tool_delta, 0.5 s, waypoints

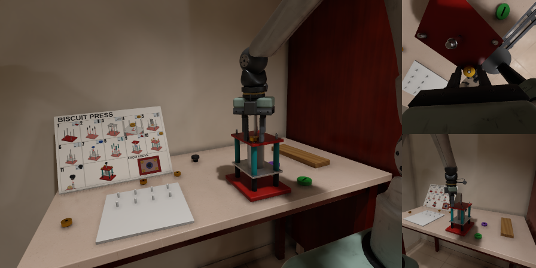R 149 192 682, 0 100 0, 89 0 -46, 36. Base. Camera 387, -1 24 97, 100 6 0

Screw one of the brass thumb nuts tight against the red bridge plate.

R500500501500500500464 B500500500
